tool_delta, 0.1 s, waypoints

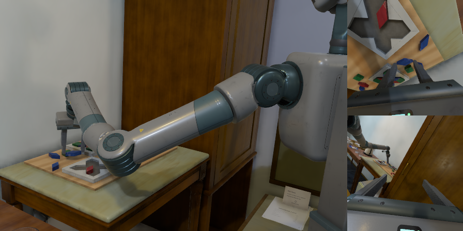R 615 204 1443, -100 7 4, 1 -37 93, 128. L -353 450 1191, -17 92 36, -90 0 -44, 58. Base. Camera 509, 2 24 97, 100 -6 0

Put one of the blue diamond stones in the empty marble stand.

R500500499500500500500 L506495481492500481490 B500500500
